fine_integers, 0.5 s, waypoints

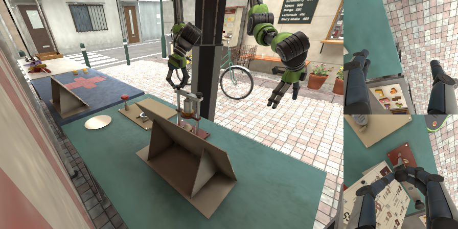R 604 -145 1065, -1 3 -100, -53 85 3, 21, tips 0 -21 144, 12 18 146, -12 18 146. L 660 325 1032, 0 0 -100, -58 82 0, 126, tips 0 75 145, 12 -74 147, -12 -74 147. Base. Camera 1359 -35 1358, -84 -17 -52, -17 98 -4
60413,-14494,106487,8692,-30119,-462,2144,0,-2088,14450,1151,1776,14607,-1152,1755,14590,66024,32467,103151,9496,-29909,33,12610,0,7516,14544,1151,-7408,14654,-1152,-7408,14653,0,0,0

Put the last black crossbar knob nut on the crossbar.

60429,-14513,106322,8078,-30277,-442,756,0,-2041,14450,1151,1725,14607,-1152,1708,14587,66025,32431,103166,9491,-29894,50,12610,0,7519,14542,1152,-7410,14652,-1151,-7410,14652,8,19,3
